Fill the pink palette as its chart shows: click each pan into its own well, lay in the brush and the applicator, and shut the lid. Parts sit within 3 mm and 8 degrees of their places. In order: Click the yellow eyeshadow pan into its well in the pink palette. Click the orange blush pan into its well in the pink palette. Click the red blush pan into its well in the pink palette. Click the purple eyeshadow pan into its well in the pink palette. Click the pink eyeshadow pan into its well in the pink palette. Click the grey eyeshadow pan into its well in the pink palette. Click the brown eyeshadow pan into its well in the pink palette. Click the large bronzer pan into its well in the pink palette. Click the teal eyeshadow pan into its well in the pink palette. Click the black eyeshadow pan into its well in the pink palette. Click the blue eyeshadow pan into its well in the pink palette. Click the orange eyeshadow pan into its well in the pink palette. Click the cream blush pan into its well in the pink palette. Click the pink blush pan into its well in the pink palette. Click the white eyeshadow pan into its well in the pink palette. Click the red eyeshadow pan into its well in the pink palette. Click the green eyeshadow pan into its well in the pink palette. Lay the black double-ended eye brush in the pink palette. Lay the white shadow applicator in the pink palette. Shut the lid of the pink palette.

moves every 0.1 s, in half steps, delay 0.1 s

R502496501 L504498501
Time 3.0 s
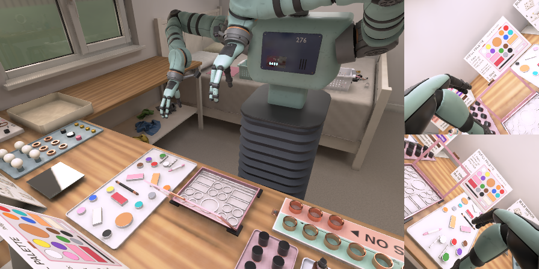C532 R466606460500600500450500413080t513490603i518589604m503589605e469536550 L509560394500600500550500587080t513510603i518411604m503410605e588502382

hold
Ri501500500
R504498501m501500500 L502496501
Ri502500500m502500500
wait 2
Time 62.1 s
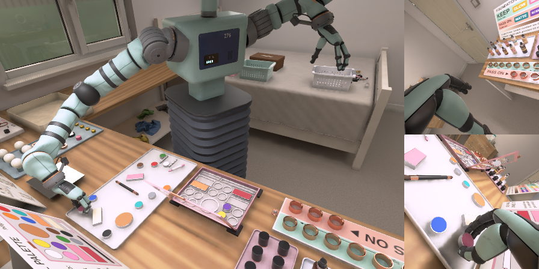C532 R393654386499600500592501461021t513523604i520557605m505557605e389581456 L595560440500600500448500585080t513510603i518411604m503410605e627508522

R568450516500484500500
R587450521500480500500
R597460523501478498500e493490515
R603472522499476497500
R605480523499476497500
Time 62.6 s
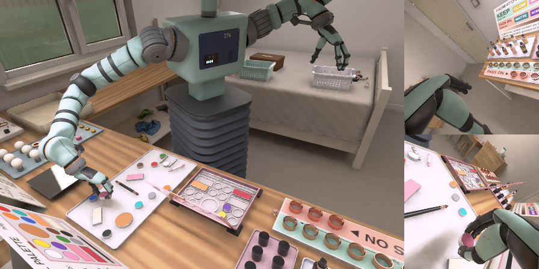C532 R416643390499600499598501478021t513523604i520557605m505557605e386576461 L595560441500600500447500585080t513510603i518411604m503410605e627508522

R606486524501476498500
R607488522501476498500
R608488520501476498500
R608490518501476498500
R608494513501474498500e527526451
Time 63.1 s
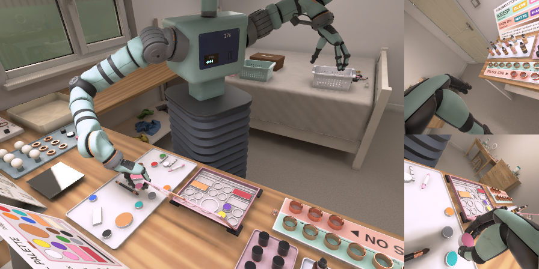C532 R446641395499600500600501501021t513523604i520557605m505557605e388578453 L595560440500600500447500585080t513510603i518411604m503410605e627508522

R609498509499474497500
R610500503499476497500
R609504494501476498500
R607506489500476500500
R605510482500476500500
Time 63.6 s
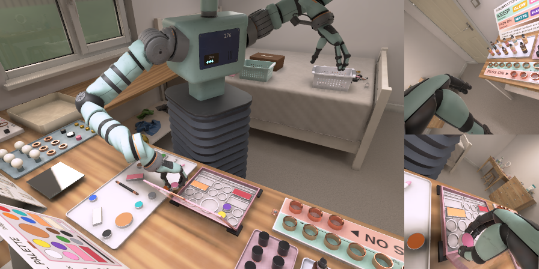C532 R475643394499600500597501524021t513523604i520557605m505557605e402587434 L596560440500600500447500585080t513510603i518411604m503410605e627508522

R605512478499476497500
R603514474499476497500
R601514470498478499500t500510497
R599514469498478499500
R597516468498478499500
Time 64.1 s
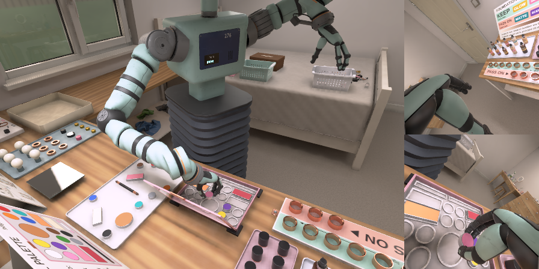C532 R504648386500600500589500545021t512523604i520557605m505557605e427593416 L596560440500600500447500585080t513510603i518411604m503410605e627508522

R583514471497480501500
R566510479497484501500
R546506485498490499500
R529504488498492499500
R513500494
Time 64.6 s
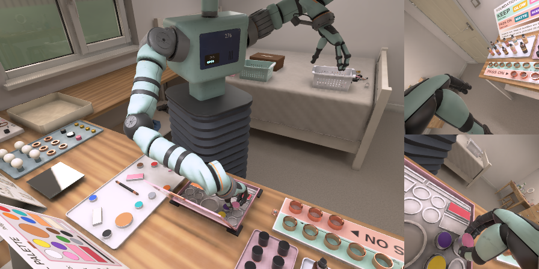C532 R520652379500600500582500558021t512523604i520557605m505557605e448592408 L596560441500600500447500585080t513510603i518411604m503410605e627508522

hold
hold
hold
R499512502
R499524502
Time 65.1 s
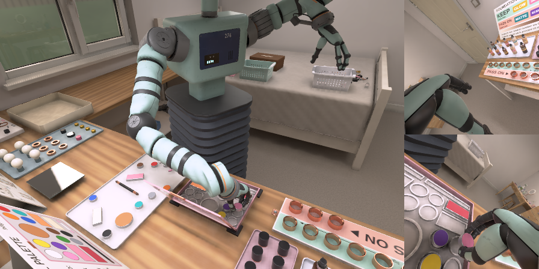C532 R521653379500600499582500558021t512523604i520557605m505557605e449593408 L596560441500600500447500585080t513510603i518411604m503410605e627508522

R499520502
R499512502500500500500t501508498i500495499m500496499
R498506503t500503500i500498500m500499500
Rt500499500i500501500m500501500
Rt500499500i499502500m500501500
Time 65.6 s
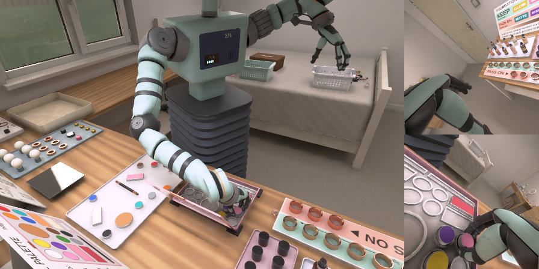C532 R521657379500600500581500558023t512521604i520557605m505558605e450594409 L596560441500600500448500585080t513510603i518411604m503410605e627508522

R499496502t500498500i500502500m500502500
Ri500502500
hold
R499486502
R499478502t501503500i500497500m500497500
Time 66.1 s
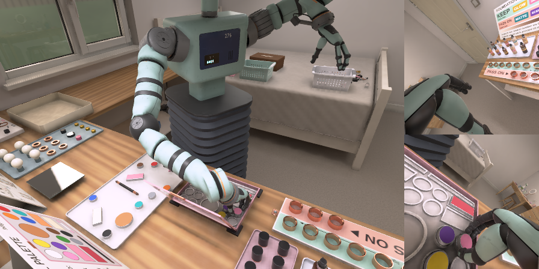C532 R521656379500600500582500558027t512520604i520560605m506559605e450593409 L596560440500600500447500585080t513510603i518411604m503410605e627508522

R499482502t501505500i500495500m500495500
Ri500495500
Rt500504500i500495500m500495500
Rt500501500i500499500m500499500
Rt500505499i500497499m500498499
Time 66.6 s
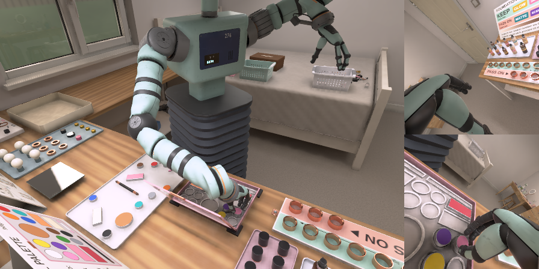C532 R521654379500600500581500558014t513526604i520553605m505553605e449593408 L596560440500600500447500585080t513510603i518411604m503410605e627508522

Rt500499500i500499500m499500500
Rt500503499i500497499m500498499
Rt500500501i500499501m500499501
Rt500502500i500499500m500499500
Rt501507498i499497499m500497499
Rt500499500i500501500m500499500
R499498502i500501500m500500501
R499502502t499496501
R499506502m500501500
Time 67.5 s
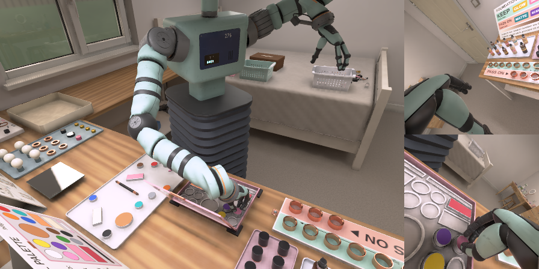C532 R521654379500600500581500558011t513527604i520552605m505552605e449593408 L596560441500600500447500585080t513510603i518411604m503410605e627508522

R500508500
R500508500
R499504502500500500500
hold
hold
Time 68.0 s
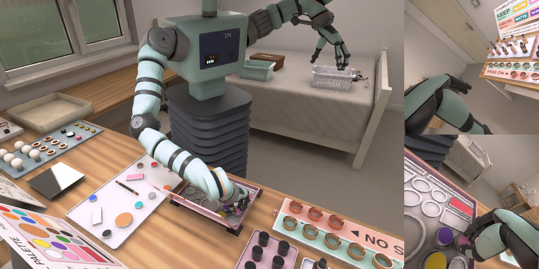C532 R521656379500600500582500558012t513526604i520551605m505552605e450593409 L596560441500600500447500585080t513510603i518411604m503410605e627508522

R489488502t500496500i501506501m500505501e488504504
R478472507t500491500i501513501m500512501
R464458515t500488500i500514500m500513500
R448450521500502500500i500509500
R425456530t500494500
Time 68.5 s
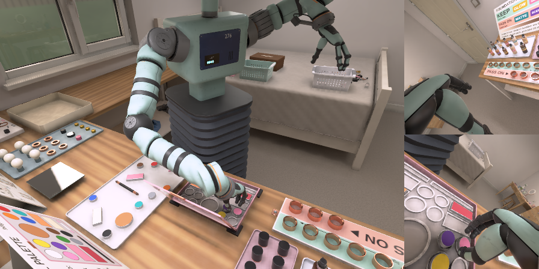C532 R515649381500600499582500558033t512518604i520563605m505563605e439592410 L596560440500600500448500585080t513510603i518411604m503410605e627508522

R408466535m500501500
R401474538
R398482539503502499500
R398486539
R398488539e420470550
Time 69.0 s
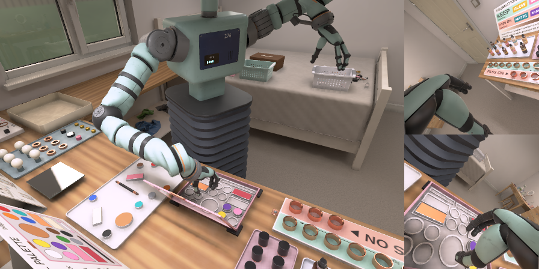C532 R490642391500600499583500556039t512514604i520565606m505565605e413586420 L596560440500600500448500585080t513510603i518411604m503410605e627508522

R396496535502500501500e426468552
R397506531e434464550
R397518523e446468546
R400524518502498501500
R413526513
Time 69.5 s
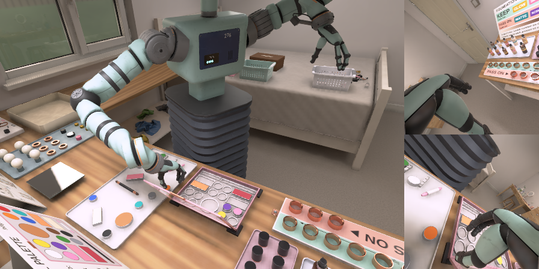C532 R462644399501600500583500556039t512514604i520565606m505565605e396577434 L596560441500600500448500585080t513510603i518411604m503410605e627508522

R432524509499498502500
R452518504499498502500
R467510503
R483504504
R495498504500498500500
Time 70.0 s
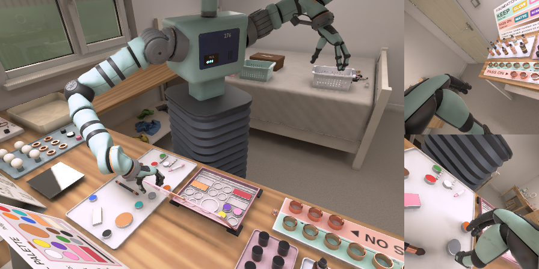C532 R447650401500600500582500557039t512514604i520565606m505565605e392574438 L596560440500600500448500585080t513510603i518411604m503410605e627508522

R501496503
hold
R502500501
R503518502
R504534501499500502500
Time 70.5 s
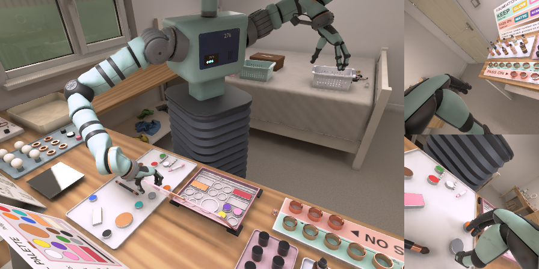C532 R447651401500600500582500558039t512514604i520565606m505565605e393576438 L596560440500600500448500585080t513510603i518411604m503410605e627508522

R504534501
R502524501
R501512503
hold
hold
